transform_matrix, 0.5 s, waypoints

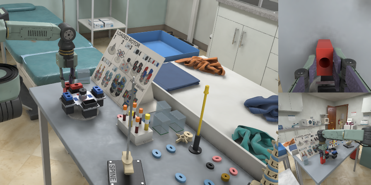R 554 387 83, 0 0 -100, 100 2 0, 26. Base. Camera 165 -917 788, 45 75 -48, 88 -47 8
matrix: -0.017 1.000 -0.001 0.554 1.000 0.017 0.003 0.387 0.003 -0.001 -1.000 0.083; gripper: 0.026
base: 0.000 0.000 0.000

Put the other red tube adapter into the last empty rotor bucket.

matrix: 0.218 0.976 0.003 0.554 0.976 -0.218 0.002 0.381 0.002 0.003 -1.000 0.275; gripper: 0.018
